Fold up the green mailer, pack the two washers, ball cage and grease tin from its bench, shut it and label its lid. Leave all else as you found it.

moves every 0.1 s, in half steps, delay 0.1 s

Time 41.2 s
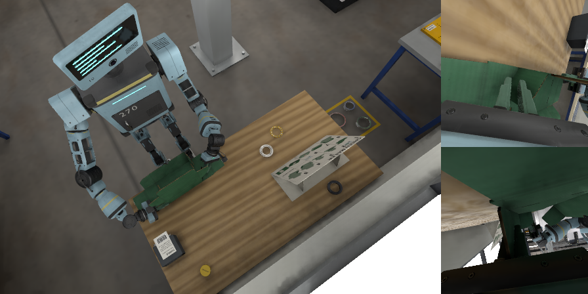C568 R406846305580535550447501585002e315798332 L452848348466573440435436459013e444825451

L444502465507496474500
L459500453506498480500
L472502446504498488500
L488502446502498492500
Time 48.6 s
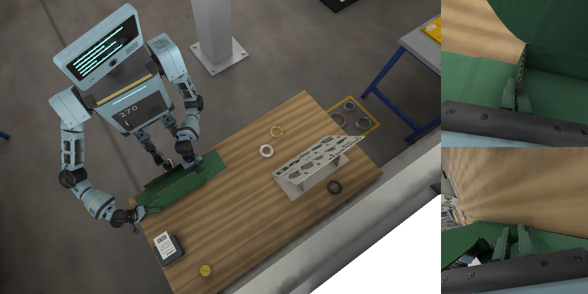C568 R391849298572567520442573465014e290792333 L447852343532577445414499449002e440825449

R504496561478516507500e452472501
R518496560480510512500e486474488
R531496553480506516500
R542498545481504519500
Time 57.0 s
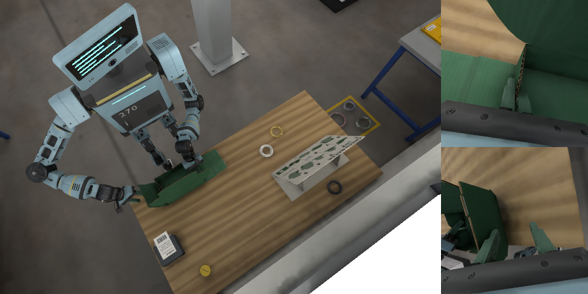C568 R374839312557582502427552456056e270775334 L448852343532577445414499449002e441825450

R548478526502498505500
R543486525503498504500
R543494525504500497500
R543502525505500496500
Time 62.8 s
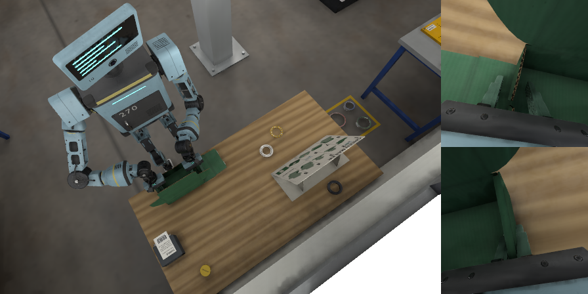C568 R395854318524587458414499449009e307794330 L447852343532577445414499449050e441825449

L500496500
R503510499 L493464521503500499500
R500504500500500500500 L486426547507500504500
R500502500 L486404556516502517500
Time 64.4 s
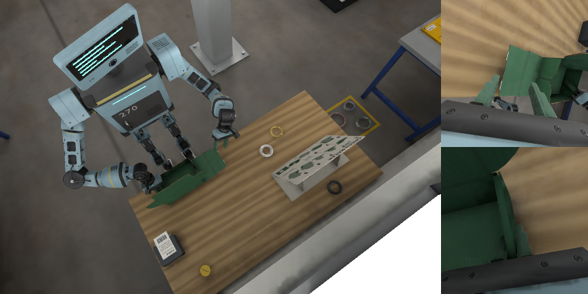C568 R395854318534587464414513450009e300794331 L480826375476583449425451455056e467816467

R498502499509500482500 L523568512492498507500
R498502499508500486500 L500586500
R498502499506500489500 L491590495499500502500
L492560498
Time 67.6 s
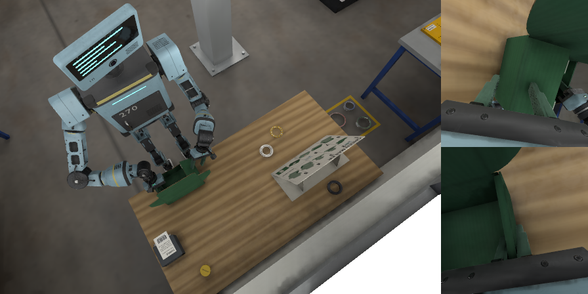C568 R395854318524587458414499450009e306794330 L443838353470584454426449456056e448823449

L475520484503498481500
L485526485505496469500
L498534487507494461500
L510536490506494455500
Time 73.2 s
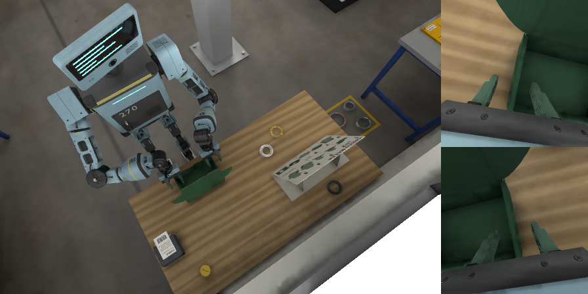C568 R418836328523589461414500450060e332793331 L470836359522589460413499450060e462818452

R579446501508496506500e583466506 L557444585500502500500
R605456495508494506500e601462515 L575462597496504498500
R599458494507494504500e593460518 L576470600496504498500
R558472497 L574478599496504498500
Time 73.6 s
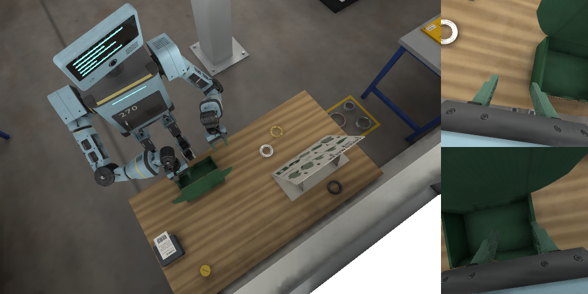C568 R437822329520593468416500446060e351784332 L484823381522588459412499452060e472812471

R517490498502500501500 L574486599496504498500
L574496599496504498500
R500500500 L574508599496502498500e481466608
L573522596496502495500e464476597
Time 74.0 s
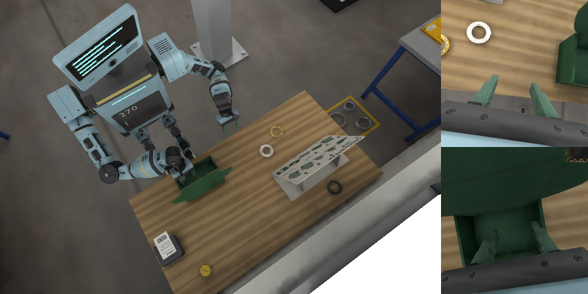C568 R440821329520593469416500446060e354782333 L499822400522587456411499454060e473805491

L573532596496504495500e457480584
L570542594496504498500e455486567
L565542587496502498500
L540530553
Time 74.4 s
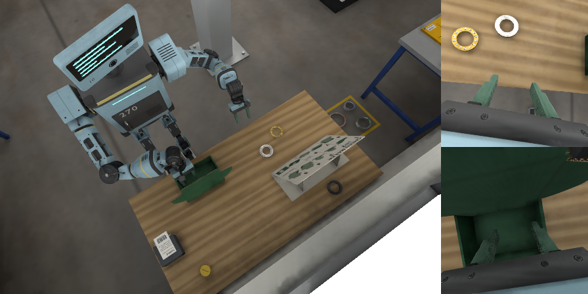C568 R440821329520593468416500446060e354782332 L515830420522585453410499456060e465801510

L513510518
L500500500
hold
hold
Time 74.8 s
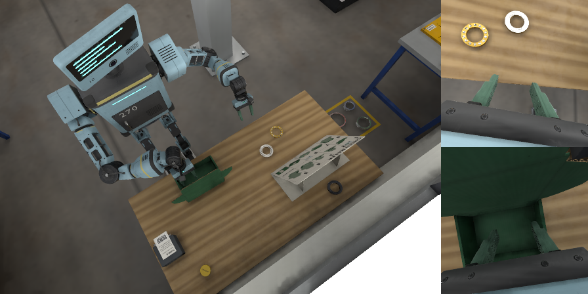C568 R440821329520593469416500446060e354782332 L518833425523585452410499456060e462800513

hold
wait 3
R501500503
B500502499
R500500500 B499504498
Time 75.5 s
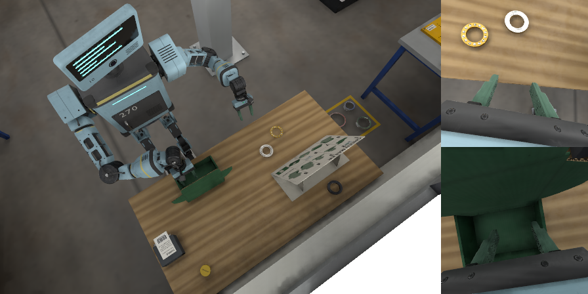C568 R440821329520593469416500446060e354782332 L518833425523585452410499456060e462800513

B498505497
B498507497
L500500500 B498509496
B497511495
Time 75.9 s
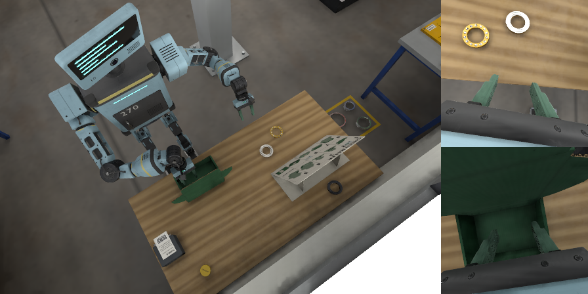C568 R440821330520593468415500447060e354782334 L519832425522585452410499457060e464800514

B496513494
B496515493
B496516492
B495518491
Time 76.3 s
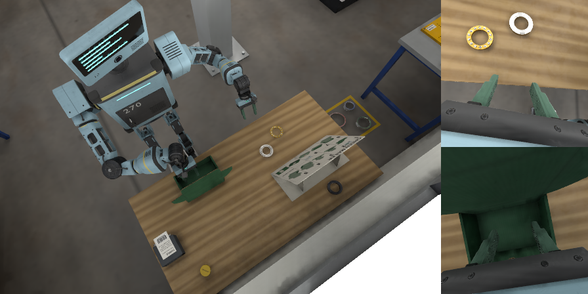C568 R443821333519593468414500448060e357782339 L523833427522585452409499458060e469800516

B495519491
B494521490
B494523489
B494524488
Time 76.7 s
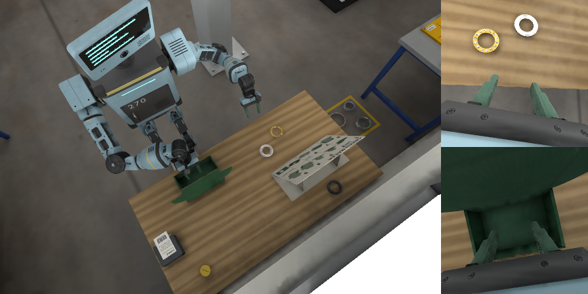C568 R446821337518593468413500451060e360782346 L529833429520585451408500461060e478800520

B493526488
B493527487
B493528486
B492530486
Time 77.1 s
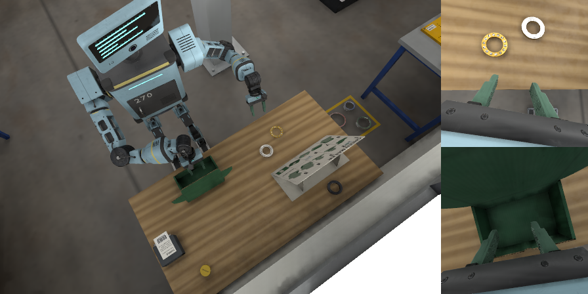C568 R450821343517593467411500454060e365782354 L537833431518585451406499465060e489800524

B491531485
B491532484
B492533484
B491534484
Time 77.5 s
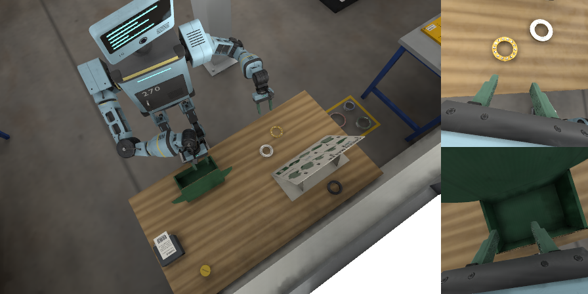C568 R456821350515593466409500458060e371782365 L547833434516585450405499469060e503800529

B491535483
B491536483
B490537482
B490538482
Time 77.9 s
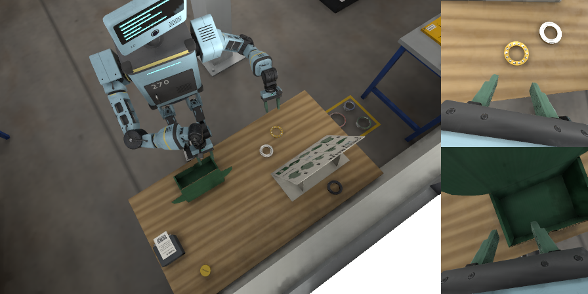C568 R462821357514593465407500463060e379782376 L558833436513585449403499474060e519800533

B490538482
B490539482
B490539481
B490540481
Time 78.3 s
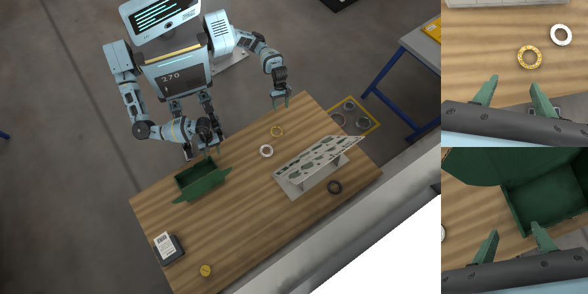C568 R471821365511593465405500469060e390782392 L571833438510585448402500480060e541800538

B490540481
B490540480
B490540480
B489540481
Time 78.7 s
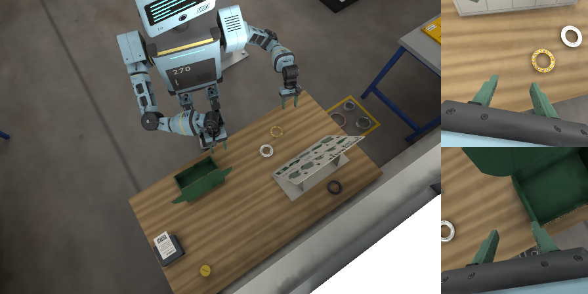C568 R479821371509593464403500474060e398782401 L583833439507585448401499485060e556800540

B489540481
B490540481
B490540481
B490540481
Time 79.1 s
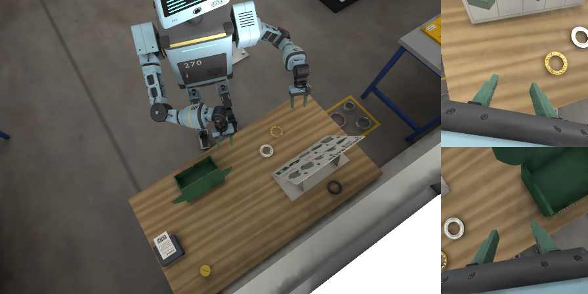C568 R488821378507593463402500480060e409782412 L595833439504585447400499491060e575800542

B490540481
B490539481
B490538482
B490537482
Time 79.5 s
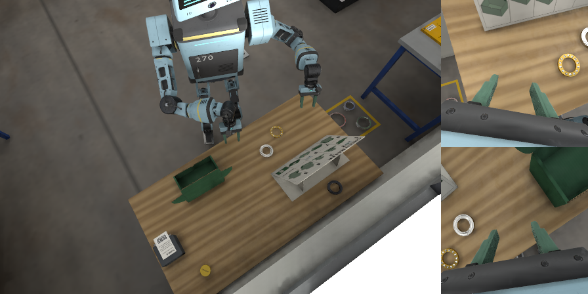C568 R497821384505593463401500486060e420782423 L608833439501585447400499497060e593800542

B490537482
B491536483
B491535483
B491534483
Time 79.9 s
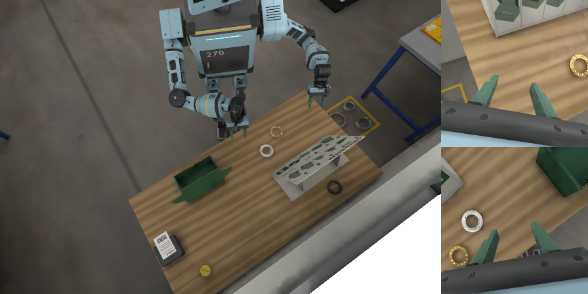C568 R506821389503593463400500491060e431782432 L620833438498585447400499503060e611800542

B491533484
B492532485
B492531485
B492530486
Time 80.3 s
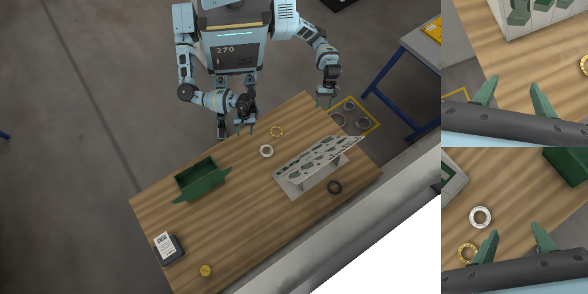C568 R514821394501593463400500496060e442782440 L630833436496585448400499508060e627800541

B492528487
B493527487
B493526487
B494524488
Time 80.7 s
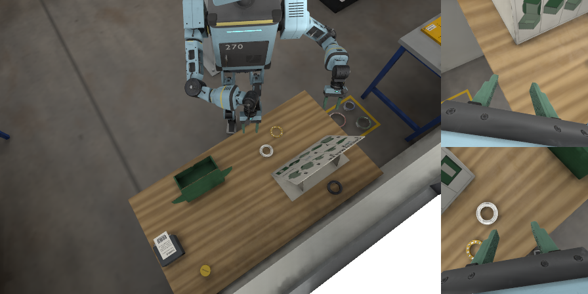C568 R522821397500593463400500500060e451782446 L640833435493585448401499512060e640800539

B494522489
B494521490
B495520491
B496518492
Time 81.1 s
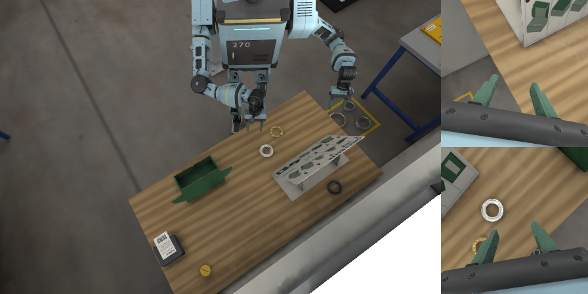C568 R527821399498593463400500504060e459782451 L647833433491585448401499515060e651800538

B496516492
B496514493
B496512494
B497511495
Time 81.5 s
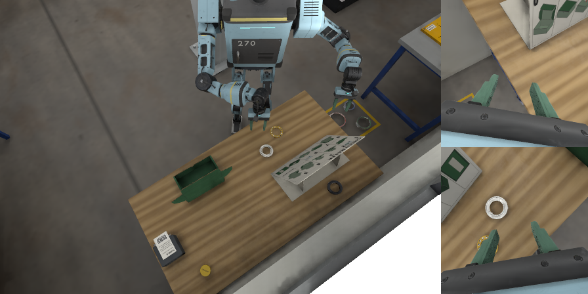C568 R532821401497593463400500506060e466782455 L652833432490585448402499518060e660800536

B498509496
B498507496
B498505497
B499504498
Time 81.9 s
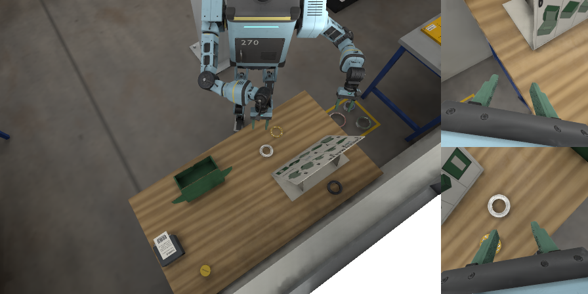C568 R534821402497593463400500508060e468782457 L655833431489585448402499519060e663800535

hold
hold
B500501500
B499502499
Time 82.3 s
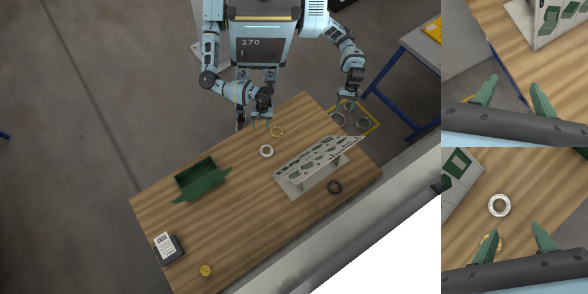C568 R535821402497593463400500508060e469782457 L655833431489585448402499519060e664800535

B499503499
B499504498
B499504498
B498505497
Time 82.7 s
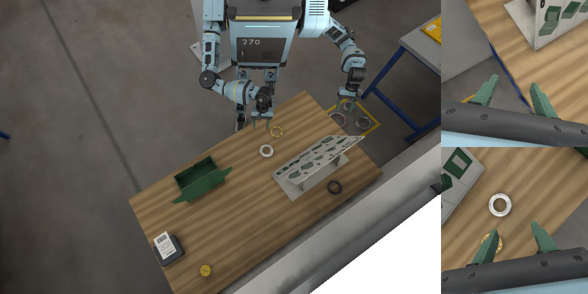C568 R536821402497593463400500508060e470782457 L656833431489585448402499520060e665800535

B498506497
B498507497
B498508497
B498508496
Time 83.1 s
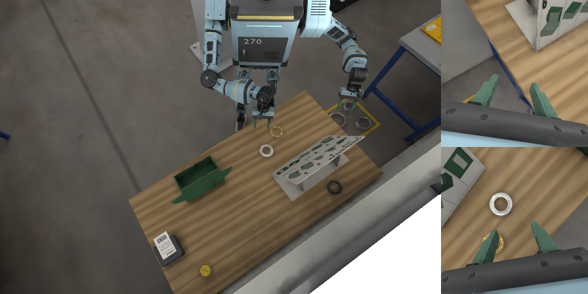C568 R537821403496593463400500509060e472782458 L658833430489585449402499521060e668800534

B498508496
B498509496
B497509495
B497510495
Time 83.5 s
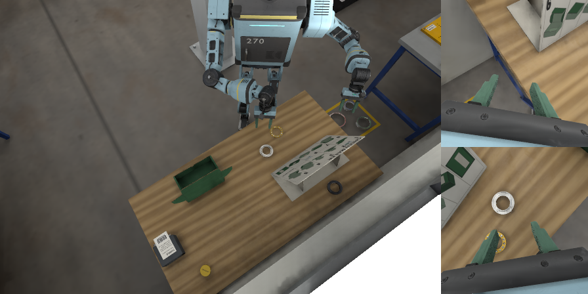C568 R539821403496593463401500510060e475782460 L660833429488585449402500522060e672800533

B497510495
B498510495
B498510495
B497510495
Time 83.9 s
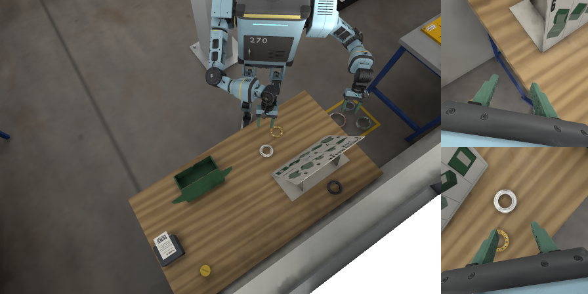C568 R542821404495593463401500512060e478782462 L663833428487585449403499523060e676800532

B497510495
B497510495
B497510496
B497510496
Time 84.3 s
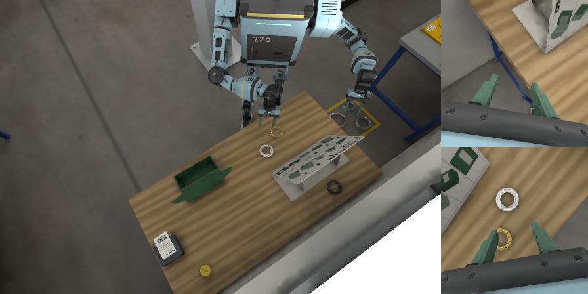C568 R545821405495593463401500514060e482782464 L667833427486585449403499525060e682800530

B498509496
B498508496
B498508496
B498508496
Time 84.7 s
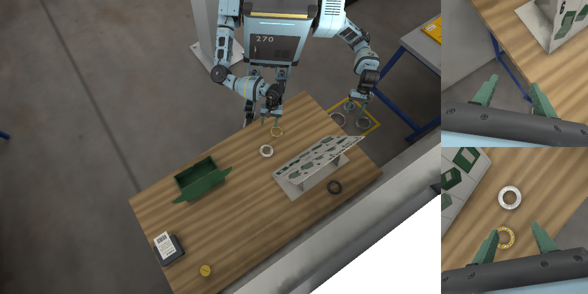C568 R547821406494593463401500515060e485782465 L669833426486585449403499526060e685800530

B498507496
B498506497
B498505497
B499505498
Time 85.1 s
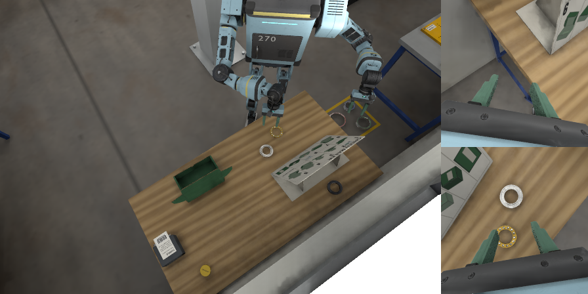C568 R549821406494593463401500516060e487782466 L672833425485585449404499527060e688800529

B499504498
B499503499
hold
B500502499
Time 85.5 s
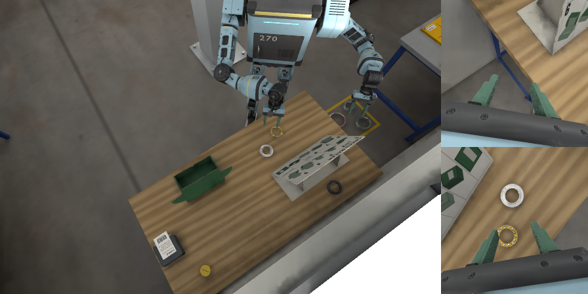C568 R551821406494593463401500516060e489782467 L673833425485585450404499528060e690800528

hold
hold
hold
hold
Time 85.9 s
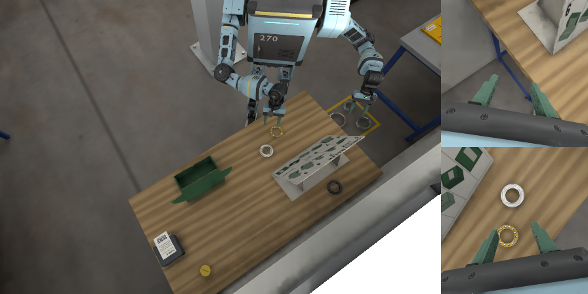C568 R551821406493593463401500517060e489782467 L673833425485585450404499528060e691800528

hold
hold
hold
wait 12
B499501499
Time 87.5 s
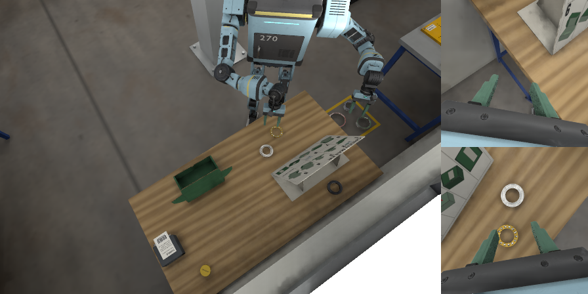C568 R551821406494593463401500517060e489782467 L673833425485585450404499528060e691800528

B491506492
B479514480
B467522469
B459527463
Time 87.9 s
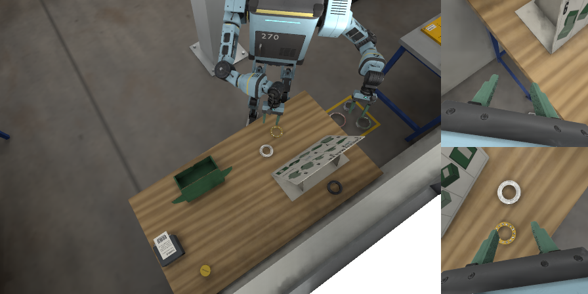C568 R550822412492593464402500521060e491782473 L673833425483585451405500532060e694800528

B457529461
B461527464
B470520472
B483511483
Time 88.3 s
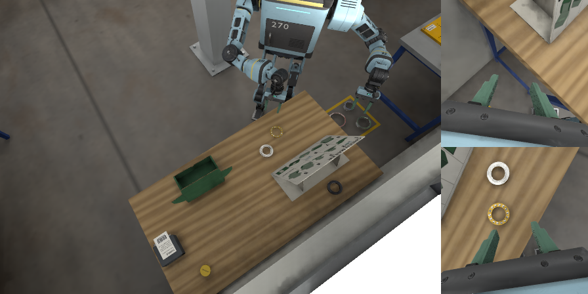C568 R553821431488593465405500531060e500782497 L677833430477585452409499542060e708800528

B495504493
B499504494
B496510487
B491517477
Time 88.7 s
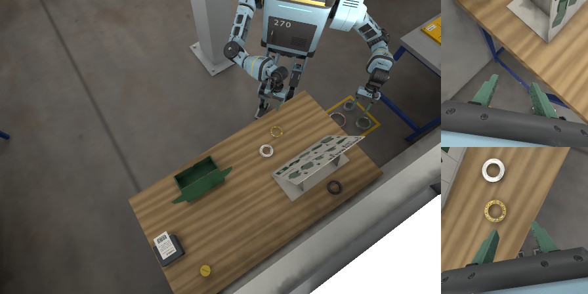C568 R551821433487593465406500535060e504782505 L675832428476585454411500546060e713800526

B487522470
B485527464
B484531459
B482533455
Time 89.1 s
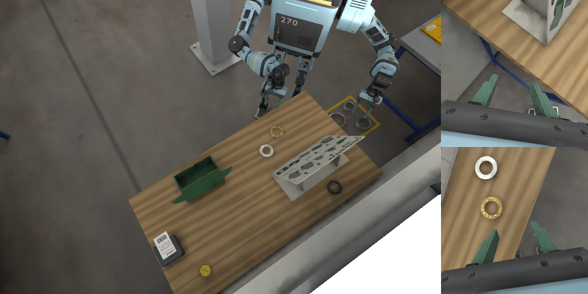C568 R553821439484593467410500543060e510782513 L675832422471585456416500554060e720800518

B481535453
B481536452
B482535452
B483533454
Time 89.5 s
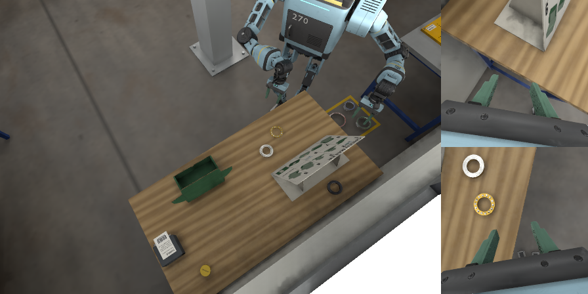C568 R555821449478593470418500558060e525782530 L673833412464585461426499567060e733800497

B484531457
B485528462
B487524468
B490519474
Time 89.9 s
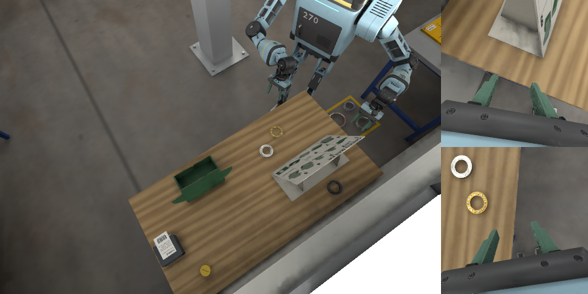C568 R556821455475593472425500566060e535782537 L670833405460585465433499574060e739800485

B493514481
B496508489
hold
hold
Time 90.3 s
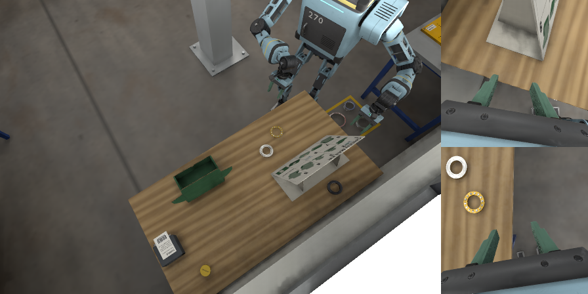C568 R558821457474593474428500570060e541782542 L668833402459585467437499578060e741800477

R504508475495492502540 L511500458499502502540
R512514448491482504540 L527500415498504504540
R517518439490480506540 L534502398498504504540
R515516438489480508533 L533502400495504504527
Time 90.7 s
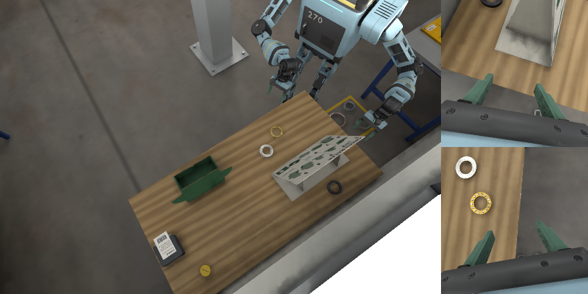C568 R559823450474591468423501563084e543782540 L672833390457584467439499579084e740798472

R515516442489480508500 L528498401495504504500
R515514442487480507500 L521498402495502504500
R513516441488480505500 L513502400495502504500
R514518440488480505500 L499504400496504503500
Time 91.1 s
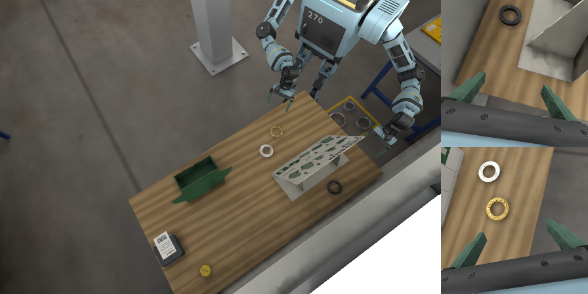C568 R562827435476586455413501550110e551782533 L677833366453581466441499581104e733793455

R516516441488480505500 L476504405496504503500
R515516442488480505500 L450508416496502503500
R515516442487480507500 L430510426496502503500
R516514445490482506500 L427510438496502503500
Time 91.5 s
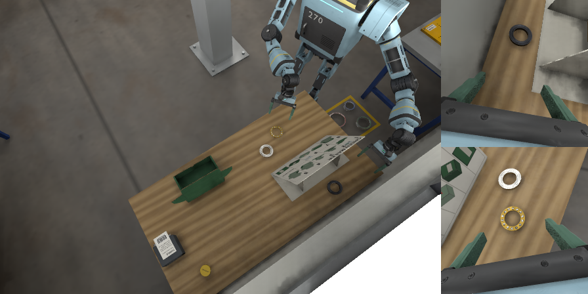C568 R565830423479582446407501538110e557782529 L669834348450580466443500582104e720790443

R509508466494488503500 L452506463
R504502488 L482502488
hold
hold
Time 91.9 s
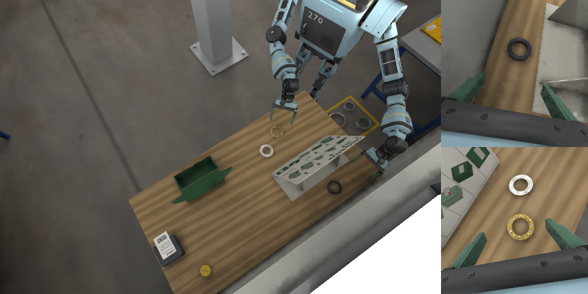C568 R566832417481579442405500531110e563781525 L661835342449579466444500583104e706788436

hold
hold
L498500499
R498500499 L498500499
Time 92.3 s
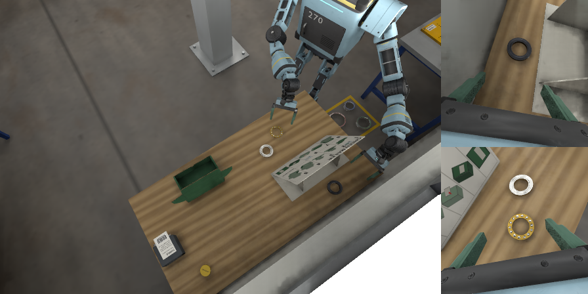C568 R566832417481579442405500531110e563781525 L661835342449579465444500583104e706788436

hold
R500500500
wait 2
R500498500 L498498499
Re489498499 L498496499
